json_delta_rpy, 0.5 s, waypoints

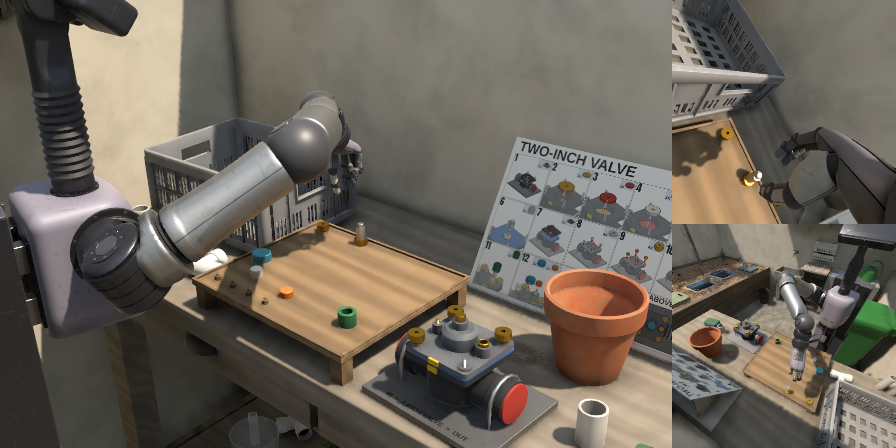R 561 74 192, 0 -1 -100, 86 51 -1, 33, tips 12 17 105, 20 62 105, 5 62 105, -8 34 55. Base. Camera -179 -1133 768, 47 78 -42, 85 -53 -4

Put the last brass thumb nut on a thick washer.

{"arm": {"position": {"x": 10.0, "y": 88.3, "z": -23.2}, "rotation": {"roll": 0.3, "pitch": 0.0, "yaw": 17.8}, "thumb": {"thumb_x": -0.3, "thumb_y": -0.2, "thumb_z": -0.5}, "index": {"index_x": -0.1, "index_y": -0.1, "index_z": 0.0}, "middle": {"middle_x": 0.0, "middle_y": 0.1, "middle_z": 0.0}, "ring": {"ring_x": 0.0, "ring_y": -0.1, "ring_z": 0.0}}}
